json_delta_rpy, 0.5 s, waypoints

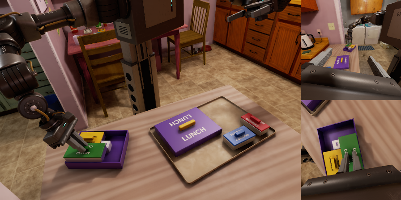R 333 -620 81, 30 28 -91, 68 -73 0, 11. L 492 82 349, -29 -95 -12, -90 32 -29, 110. Camera 833 -685 562, -63 49 -60, 67 73 -12

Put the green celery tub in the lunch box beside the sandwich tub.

{"right": {"position": {"x": 0.0, "y": 0.0, "z": -14.0}, "rotation": {"roll": -0.1, "pitch": 0.1, "yaw": 0.0}, "grip": 0.00}, "left": {"position": {"x": -0.2, "y": 0.3, "z": 0.1}}}
